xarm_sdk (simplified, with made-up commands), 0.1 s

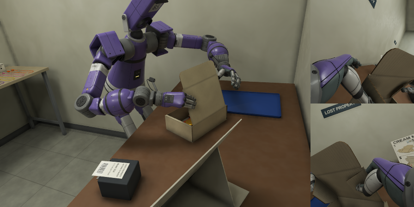R 569 -87 182, 16 86 -49, 96 -1 29, 3, tips 19 32 124, 22 49 125, 3 50 126, -12 51 120. L 589 99 196, 16 -85 -51, -96 -1 -29, 96, tips 17 17 121, 21 -110 122, 4 -110 123, -13 -111 120. Base. Camera 1166 -745 611, -72 55 -43, 64 76 -11
right.set_servo_cartesian([569.3, -87.0, 182.4, 149.1, -55.1, 115.6])
right.set_gripper_position(25)
right.move_thumb(18.9, 31.7, 123.8)
right.move_index(21.9, 49.2, 125.4)
right.move_middle(3.0, 49.8, 126.2)
right.move_ring(-12.3, 51.2, 120.1)
left.set_servo_cartesian([589.1, 98.5, 196.3, -150.5, -54.3, -114.3])
left.set_gripper_position(850)
left.move_thumb(17.0, 16.7, 120.8)
left.move_index(20.8, -109.6, 122.2)
left.move_middle(4.4, -110.4, 123.1)
left.move_ring(-12.7, -110.7, 119.6)
base.move(0.0, 0.0, 0.0)

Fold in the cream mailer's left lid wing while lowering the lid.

right.set_servo_cartesian([555.8, -84.6, 160.5, 140.8, -51.4, 122.2])
right.set_gripper_position(0)
right.move_thumb(18.0, 59.2, 113.0)
right.move_index(18.6, 30.8, 116.5)
right.move_middle(4.8, 39.3, 120.7)
right.move_ring(-12.1, 50.1, 119.6)
left.set_servo_cartesian([576.0, 98.0, 189.7, -140.7, -51.4, -122.1])
left.move_thumb(17.4, 14.5, 121.8)
left.move_index(20.8, -110.2, 122.2)
base.move(0.1, 0.1, 0.0)
